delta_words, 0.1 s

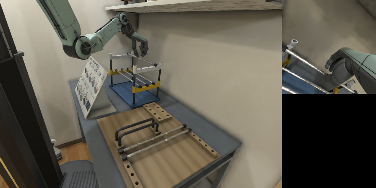R 4 223 1035, 13 99 5, 86 -14 49, 18, tips 19 38 149, 31 75 150, 9 74 150, -13 48 80. Base. Camera 524, 2 46 89, 100 -5 0

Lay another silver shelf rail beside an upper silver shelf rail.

R right 7 up 15 near 22 tipaway 1 cw 5 tipleft 1 open 1t500499500i500499500m500500500r500500500 B500500500
